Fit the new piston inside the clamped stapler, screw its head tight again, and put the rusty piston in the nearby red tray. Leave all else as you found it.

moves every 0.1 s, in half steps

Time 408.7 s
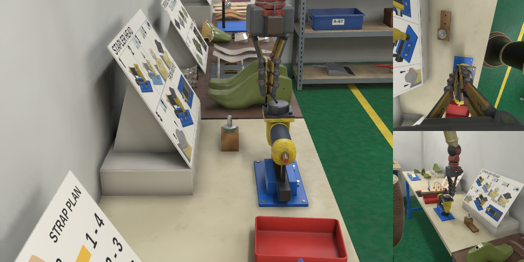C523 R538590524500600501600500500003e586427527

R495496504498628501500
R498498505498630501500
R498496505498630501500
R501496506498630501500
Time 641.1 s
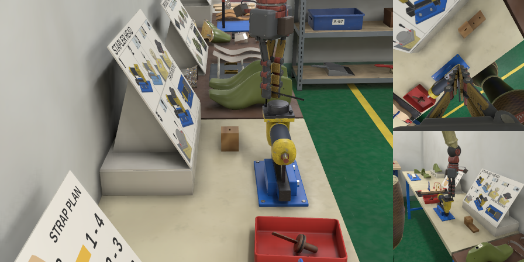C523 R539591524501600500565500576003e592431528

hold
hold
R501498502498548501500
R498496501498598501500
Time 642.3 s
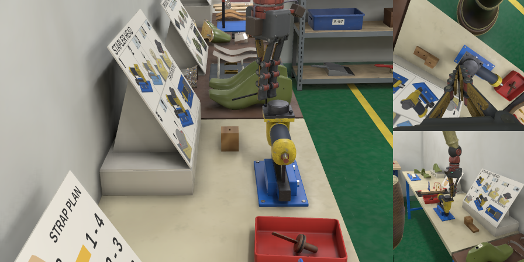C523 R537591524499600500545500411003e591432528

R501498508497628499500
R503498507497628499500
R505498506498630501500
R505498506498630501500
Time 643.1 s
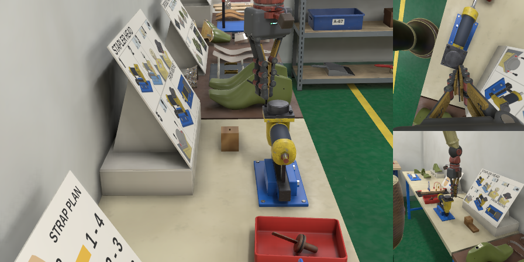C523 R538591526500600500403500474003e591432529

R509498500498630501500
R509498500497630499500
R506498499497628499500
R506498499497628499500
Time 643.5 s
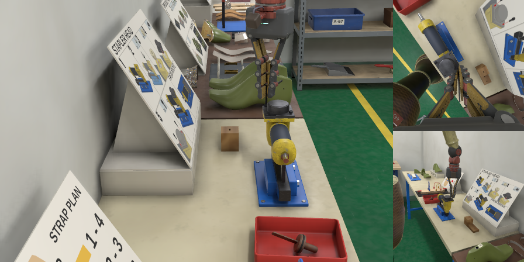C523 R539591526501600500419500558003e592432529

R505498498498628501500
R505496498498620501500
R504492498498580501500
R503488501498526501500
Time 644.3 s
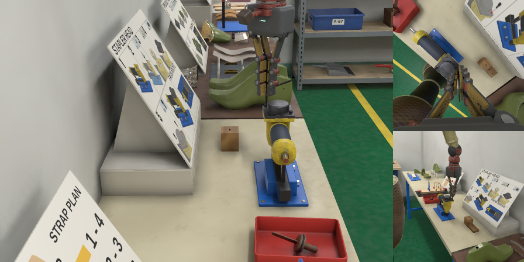C523 R539590526501600500422500562003e592431529

R497496503503370501500
R497496503502372499500
R496498502502372499500
R496498502500372500500
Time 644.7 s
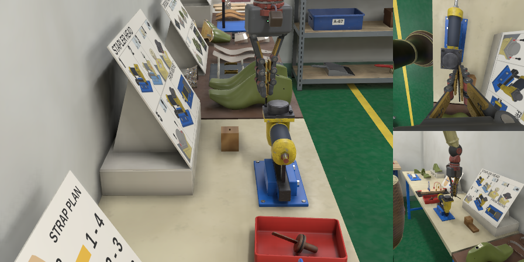C523 R538590526500600501402501479003e592431529

R498498501500370500500
R499496498503370501500
R501496497503372501500
R500496496503372501500
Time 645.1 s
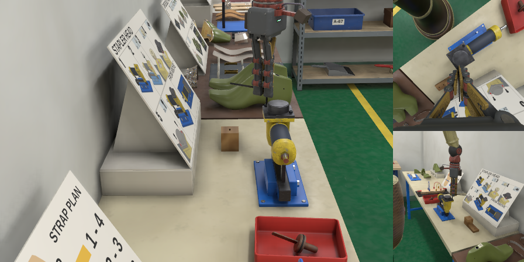C523 R537590525500600501454500411003e592431528

R501496497502372499500
R501496497502370499500
R503496497502370499500
R503496497500372500500
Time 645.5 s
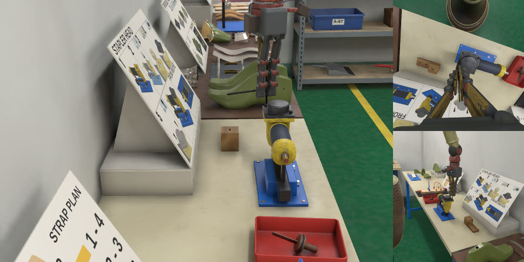C523 R537590524500600500541500409003e592431528

R505498498500372500500
R506498499501372502500
R509498500503370501500
R509496500503370501500
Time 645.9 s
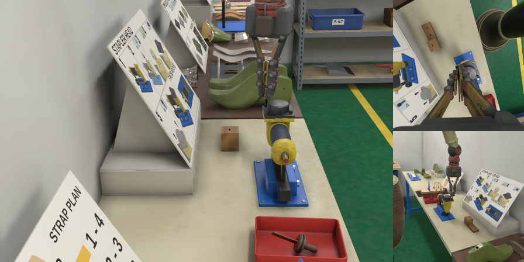C523 R538590524500600500596500474003e592431528

R507496501503370501500
R507496501502372499500
R506496504502372499500
R506496504502380499500
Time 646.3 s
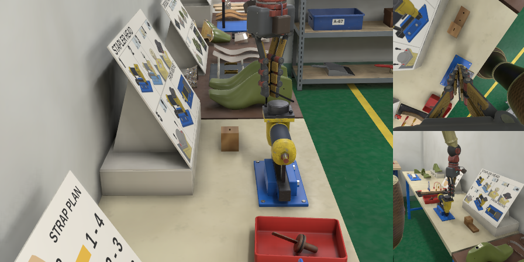C523 R539590524500600500582500558003e592431528

R504498505500420500500
hold
hold
R503496501500500500500
hold
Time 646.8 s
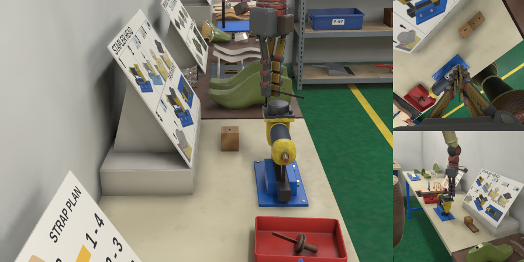C523 R539590524501600500565500576003e592431528

R503498501
R503504501
R503506501
hold
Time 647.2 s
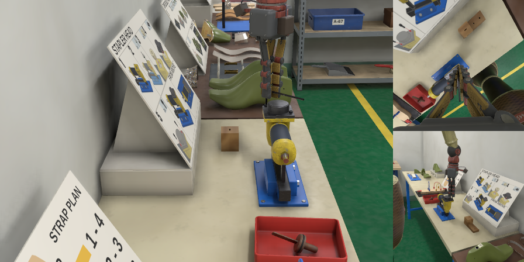C523 R539591524501600500565500576003e592431528

hold
hold
R501498502498548501500
R500498500498598501500
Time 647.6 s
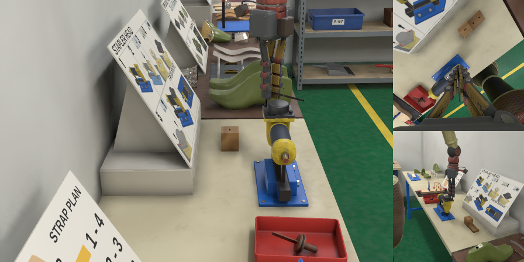C523 R539591524500600500572500569003e592432528

R497498499498626501500
R498498501498628501500
R496498502498628501500
R497498503497628499500
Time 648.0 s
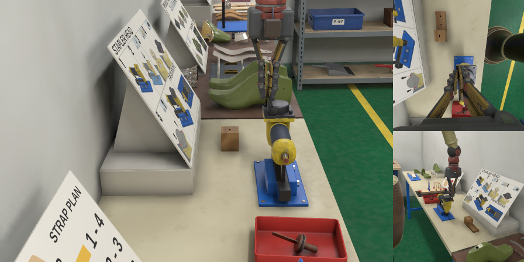C523 R538591523500600500599500489003e591432528

R497498503497628499500
R498498505498630501500
R501498506498630501500
R501498506498628501500
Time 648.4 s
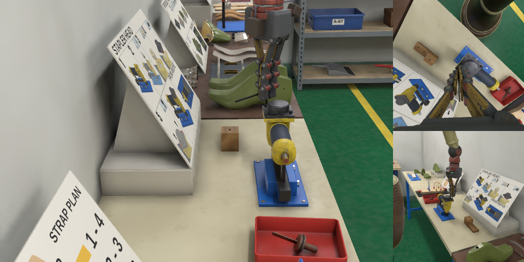C523 R537591524500600500554500416003e591432528

R503498507498628501500
R503498507497628499500
R505498506497630499500
R505498506497630499500
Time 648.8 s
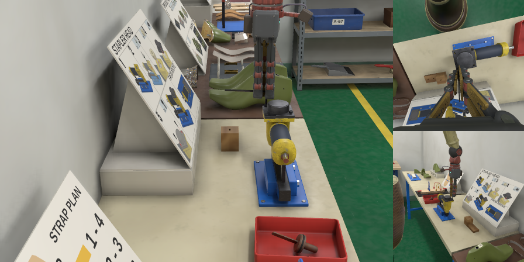C523 R537591525500600500470500405003e591432528

R507498506498630501500
R509498505498628501500
R508498503497628499500
R508498503497628499500
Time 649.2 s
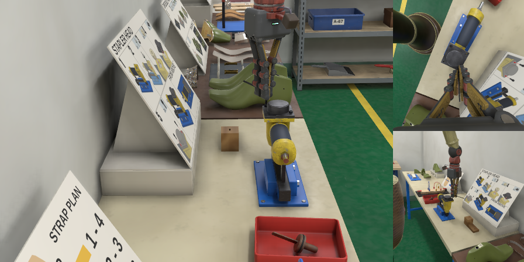C523 R538591526500600501407500463003e591432529

R509498500497630499500
R509498500498620501500
R506492499498580501500
R504488500498526501500
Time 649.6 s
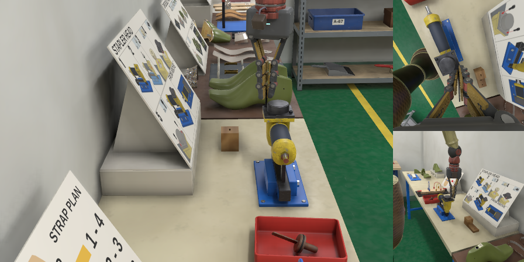C523 R539591526500600501408500539003e592432529

R501488502500458500500
R498492501500406500500
R495496502502380499500
R495498502502374499500
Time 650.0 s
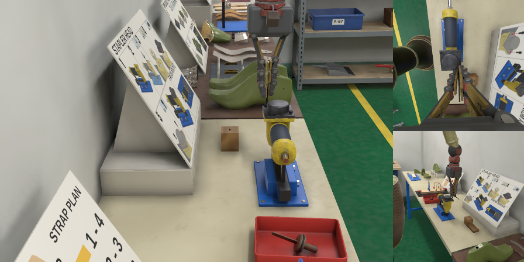C523 R538590526500600500400500490003e592431529

R496498502502374499500
R499496498500374500500
R498494496501374502500
R500496496503374501500
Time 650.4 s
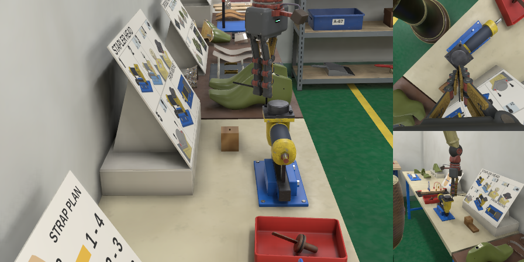C523 R537590525500600500443500418003e592431529

R501496497503372501500
R501498497502380499500
R502496499500422500500
R503498501500468500500
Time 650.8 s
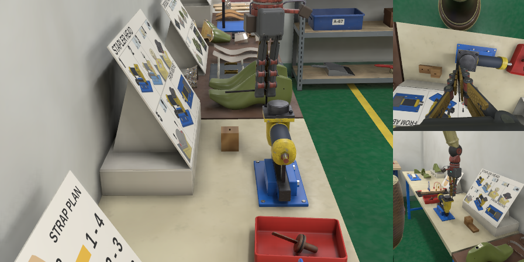C523 R537590524500600500515500401003e591432528

hold
hold
R503496501500500500500
R503498501
R501504502
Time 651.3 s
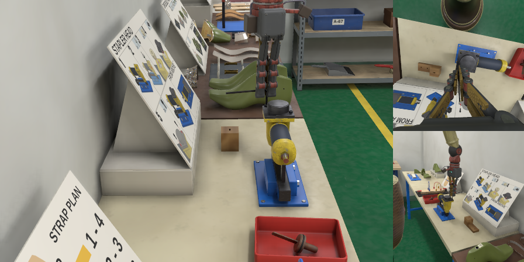C523 R537591524500600500518500402003e591432528

R501506502
hold
hold
R502502504
R502500504
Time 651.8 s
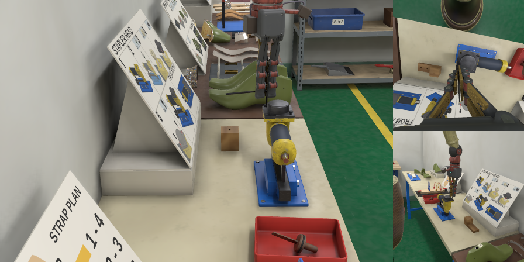C523 R537591524500600500518500402003e591432528

hold
R506498504
R505498502
hold
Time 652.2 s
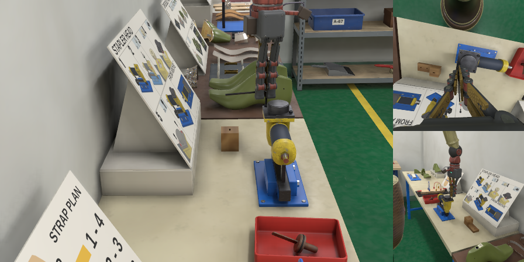C523 R537591525500600500518500402003e591432528

hold
R503498501
hold
hold
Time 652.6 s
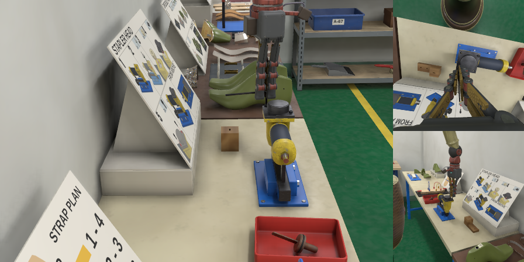C523 R537592524500600500518500402003e591432528

R503498503500548500500
R502496505498590501500
R502496505498590501500
R502496505498562501500
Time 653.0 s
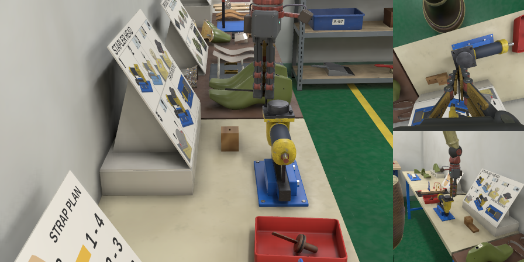C523 R537592525500600500470500405003e591432528

R502496504500544500500
R503496503500540500500
R503496503498540501500
R503496503498540501500
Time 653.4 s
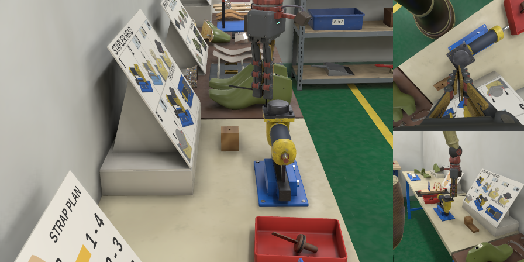C523 R537592525500600501445500417003e591432528

R503496503498542501500
R503496503500540500500
R503496503498530501500
R503496503498520501500
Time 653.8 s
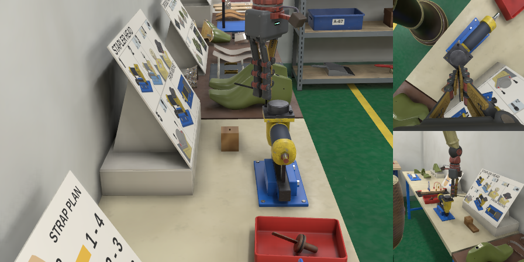C523 R537592526500600501427500431003e591432529

R503496503498516501500
R503496503500516500500
R503496503500516500500
R503496503500516500500
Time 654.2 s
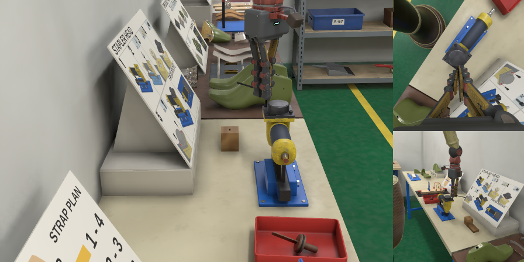C523 R537591526500600501421501439003e591432529

R503496503498514501500
R503496503498514501500
R503496503498516501500
R503496501500516500500
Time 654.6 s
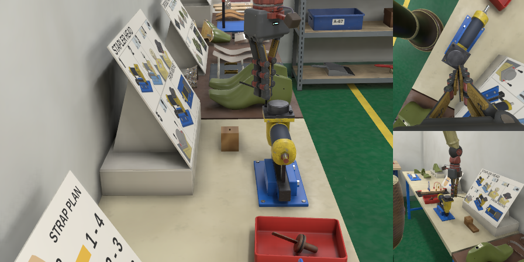C523 R537591526500600500416500446003e591432529

R503496501500516500500
R503496501500516500500
R503498503498516501500
R503496501500496500500
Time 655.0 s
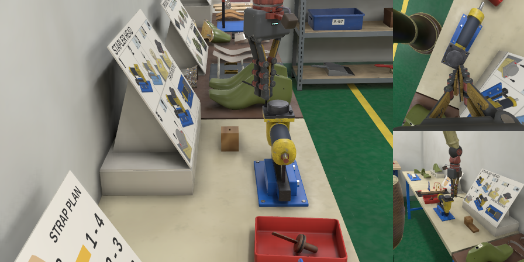C523 R537591526500600501412501453003e591432529

hold
hold
hold
hold
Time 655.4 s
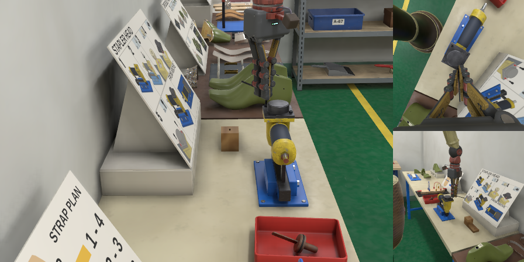C523 R537591526501600501414501449003e591432528

R503496501500490500500
R501496502500482500500
R503490501500484500500
R503486501498492501500
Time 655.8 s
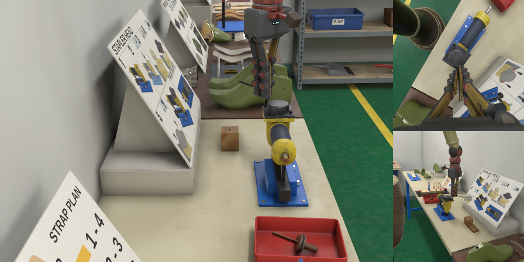C523 R537591526501600501419501442003e591432528

hold
R502494504
hold
hold
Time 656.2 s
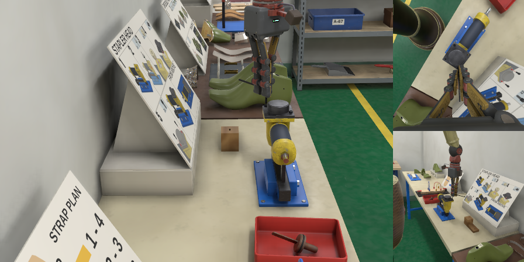C523 R537590526500600501419501441003e592431529

R503496501
R504488500500496500500
R504476500500490500500
R507472497500474500500
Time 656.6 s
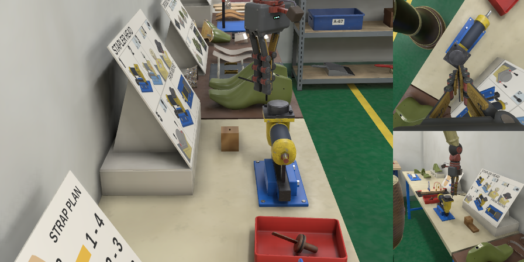C523 R537588526500600501422501438003e593430529

R511482491502450499500
R518494485502426499500
R520498482500406500500
R521498479500396500500
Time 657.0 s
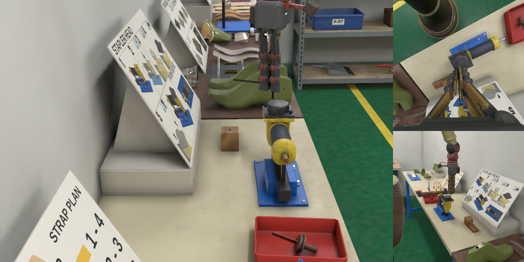C523 R541587522500600501465501406003e595428527

R523496478500390500500
R524496480500390500500
R524496480500390500500
R524498480500390500500
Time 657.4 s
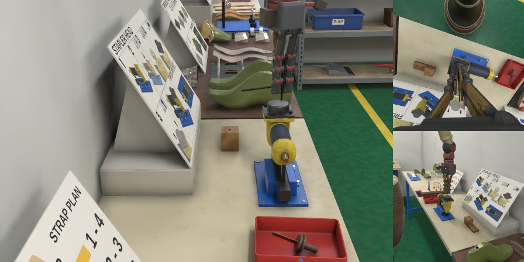C523 R545586518500600500539500408003e598427525

R523498478500388500500
R523496478500390500500
R523496478503390501500
R522498481503398501500
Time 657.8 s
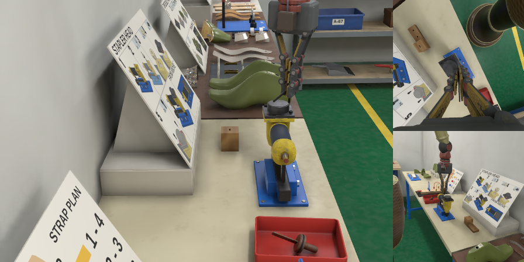C523 R549586513500600500592501460003e600426523

R519502485500410500500
R516502486500428500500
R512502492500448500500
R507500497500470500500
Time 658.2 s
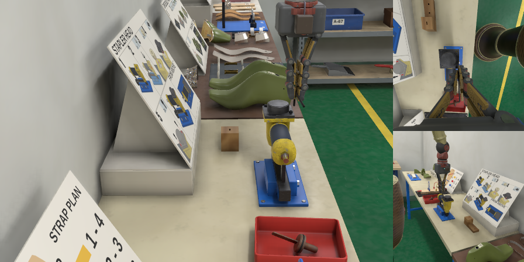C523 R552587511500600500600500504003e601426521

R504498500
R503496501500496500500
hold
hold
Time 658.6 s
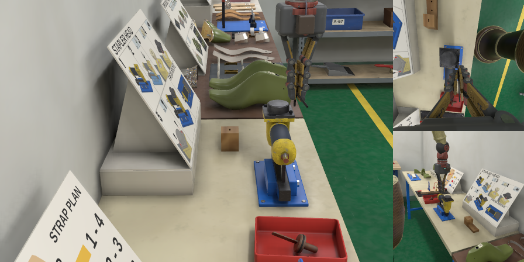C523 R552587511500600500600500508003e601426521

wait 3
R497500503
R491504504
R491506504
R495506502
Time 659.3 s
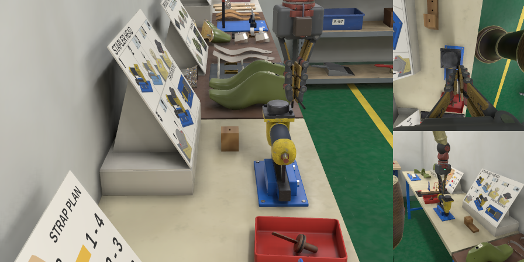C523 R550589511500600500600500508003e599427521

R501502502
hold
hold
hold
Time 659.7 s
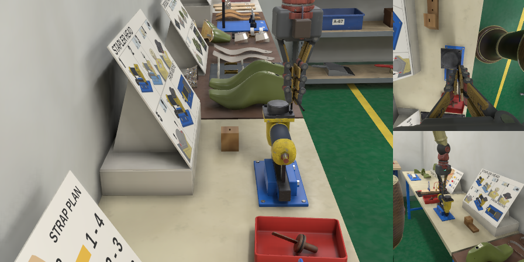C523 R550589511500600500600500508003e599428521

hold
R501504502
R501508502
R501506502
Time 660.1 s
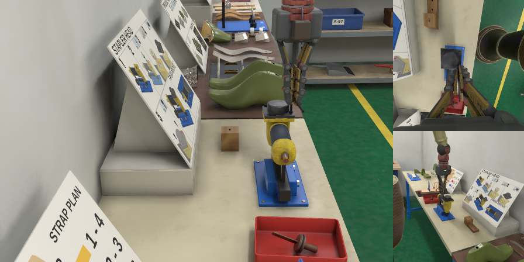C523 R550590511500600500600500508003e598428520

hold
hold
R501498502498548501500
R499498503498598501500
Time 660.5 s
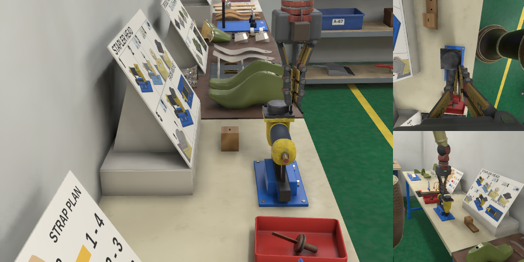C523 R550591511500600500600500498003e597429521

R497498503498626501500
R498498505498628501500
R499498507498628501500
R499498507497628499500
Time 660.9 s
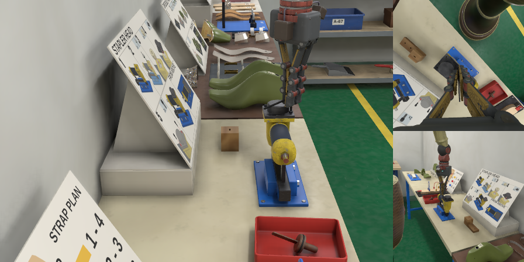C523 R549591511499600500563500422003e597429521

R501498508497628499500
R501498508498628501500
R503498507500628500500
R505498506500628500500
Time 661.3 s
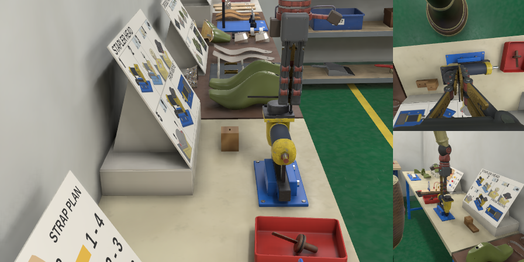C523 R548591512500600500480500402003e597429521

R505498506497628499500
R507498506498628501500
R507498506497628499500
R509498505498628501500
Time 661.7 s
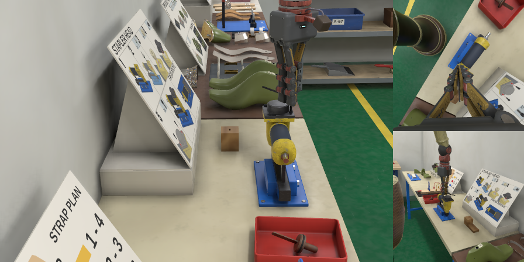C523 R549591513500600501412500453003e597429522

R508498503498628501500
R509498500498628501500
R509498500497628499500
R508498499497628499500
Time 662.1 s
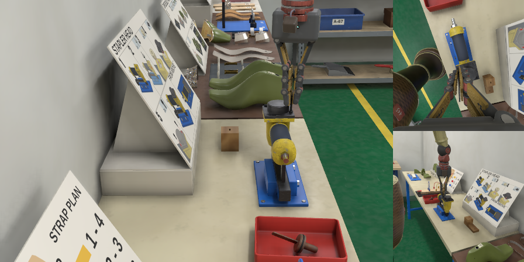C523 R550591513500600500408500538003e598429522

R507498497497628499500
R505498498497620499500
R504492498498580501500
R503488501500526500500
